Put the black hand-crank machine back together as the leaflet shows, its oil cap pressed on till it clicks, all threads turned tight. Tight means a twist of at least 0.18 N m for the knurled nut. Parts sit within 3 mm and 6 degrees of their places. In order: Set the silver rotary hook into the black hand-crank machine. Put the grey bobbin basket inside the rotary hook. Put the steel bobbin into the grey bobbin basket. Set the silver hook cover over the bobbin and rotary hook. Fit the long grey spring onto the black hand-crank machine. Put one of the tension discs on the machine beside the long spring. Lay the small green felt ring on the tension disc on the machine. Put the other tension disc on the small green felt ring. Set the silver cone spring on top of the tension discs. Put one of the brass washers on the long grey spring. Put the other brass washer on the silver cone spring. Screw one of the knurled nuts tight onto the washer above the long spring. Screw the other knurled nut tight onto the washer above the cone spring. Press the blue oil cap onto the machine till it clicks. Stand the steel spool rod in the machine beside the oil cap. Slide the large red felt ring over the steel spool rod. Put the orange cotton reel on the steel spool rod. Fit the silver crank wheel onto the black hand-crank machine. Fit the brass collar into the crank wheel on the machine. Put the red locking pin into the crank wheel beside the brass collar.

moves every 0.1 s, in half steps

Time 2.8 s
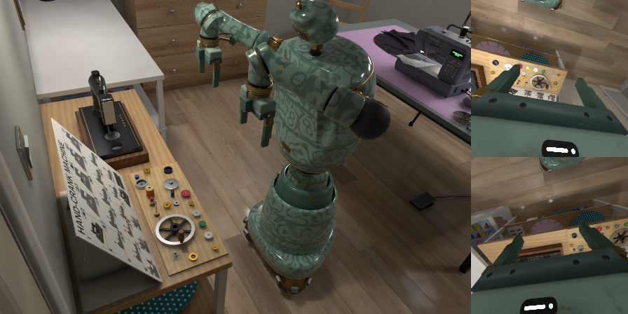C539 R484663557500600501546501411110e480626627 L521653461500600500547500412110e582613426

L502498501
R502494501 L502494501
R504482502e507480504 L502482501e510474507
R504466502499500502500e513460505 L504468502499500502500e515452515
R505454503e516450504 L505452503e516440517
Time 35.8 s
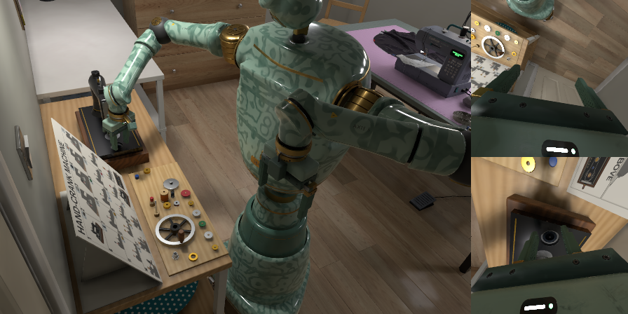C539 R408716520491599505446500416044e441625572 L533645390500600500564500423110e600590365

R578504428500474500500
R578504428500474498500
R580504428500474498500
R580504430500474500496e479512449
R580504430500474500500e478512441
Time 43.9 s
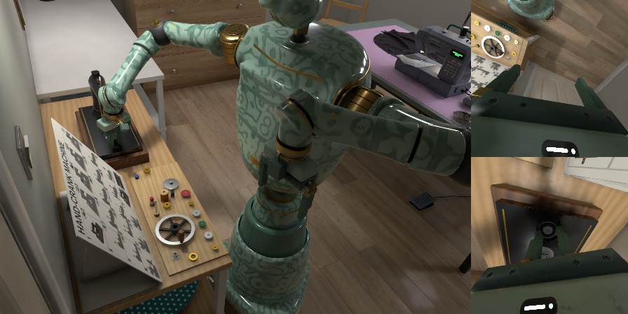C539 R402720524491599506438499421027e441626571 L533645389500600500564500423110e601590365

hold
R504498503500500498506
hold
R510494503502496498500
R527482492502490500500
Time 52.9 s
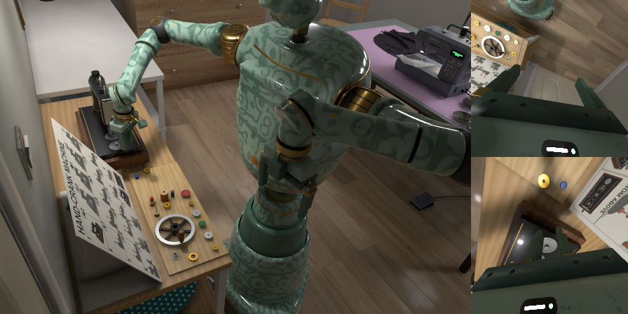C539 R416713514494600505471503404026e441625572 L533645389500600500564500423110e600590365

R561506450499462494500
R561506452501462496500
R561506452501462496500
R561504450499464496500e483504463
R559504449499464496500e483506459
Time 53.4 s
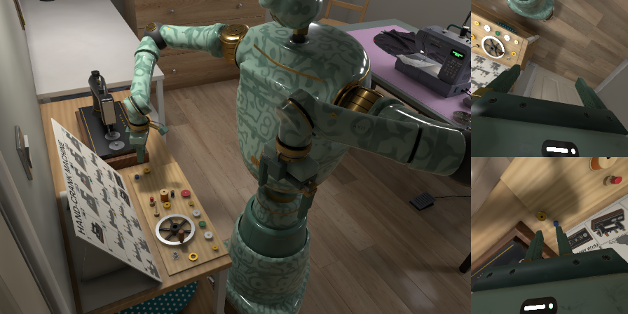C539 R432715501496600503506503400026e438628564 L533645389500600500564500423110e600590365

R561504450498462498500
R561506452498462498500
R561506452499462496500
R561504450499462496500
R561506448498466498500
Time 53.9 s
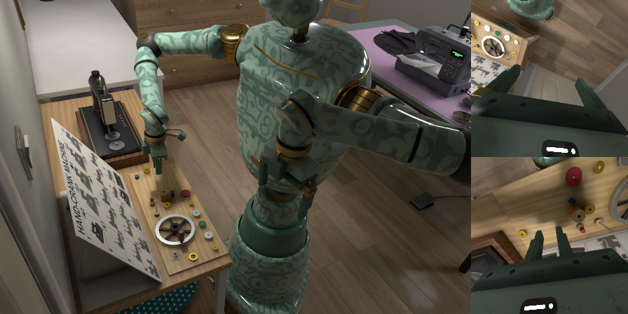C539 R448716487499600501540501409026e434632551 L533645389500600500564500423110e600590365

R563510448498468498500
R556524455500476498500
R538544469
R520548485
R507536495
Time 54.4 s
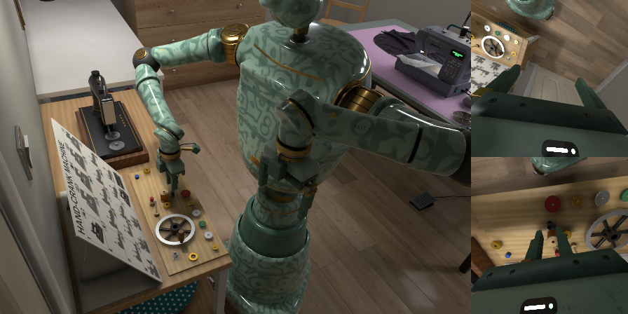C539 R459724477500600501555501417026e434640538 L533645389500600500564500423110e600590365

R500520500
R500510500
hold
hold
hold
hold
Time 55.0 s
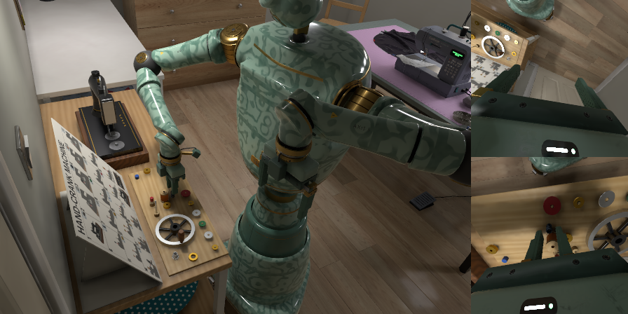C539 R460727477500600500555500416026e434642537 L533645389500600500564500423110e600590365

hold
hold
R500510502
R500520502
R500522500
R500518500
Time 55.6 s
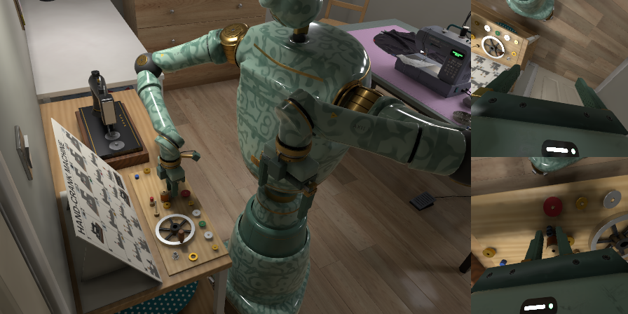C539 R459731477500600500555500416026e435643537 L533645389500600500564500423110e600590365

R502512500
R500506500
R500502500
hold
hold
R500500500498500500480
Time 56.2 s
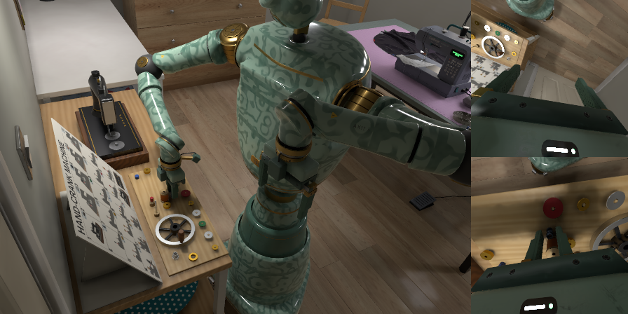C539 R460733477500600500555500416026e435644537 L533645389500600500564500423110e600590365

hold
R500498500500500500500
hold
hold
hold
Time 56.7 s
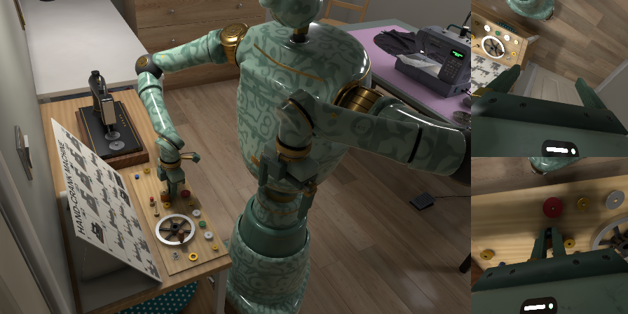C539 R459733477500600500555500417011e435644537 L533645389500600500564500423110e600590365

R502488502
R502472502e492480501
R500446500
R498424502500502500500
R493408509
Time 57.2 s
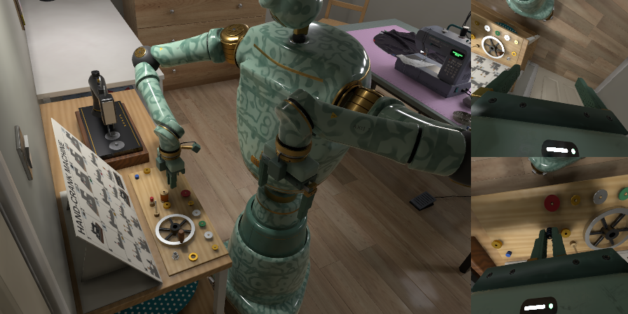C539 R459720477500600499554499416011e433638538 L533645389500600500564500423110e600590365

R483402518502502500500
R467408532502504500500
R452420544
R443426551
R440428555500502500500
